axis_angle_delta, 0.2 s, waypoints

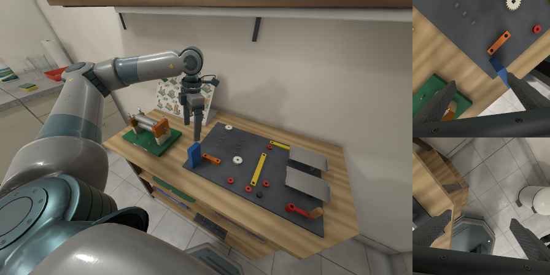R 405 -445 184, 0 0 -100, -69 -72 0, 128. L 480 307 163, -13 1 -99, -59 -80 7, 110. Base. Head 29 44. Camera 126 39 545, 63 35 -70, 49 -87 0

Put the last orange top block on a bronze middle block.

right position: 0.0 0.0 0.0; rotation: 1.00 -0.08 0.04 0.1
left position: 0.2 -6.0 -4.1; rotation: 0.14 0.13 0.98 22.4
base: 0.0 0.0 0.0
head: -0.1 0.0
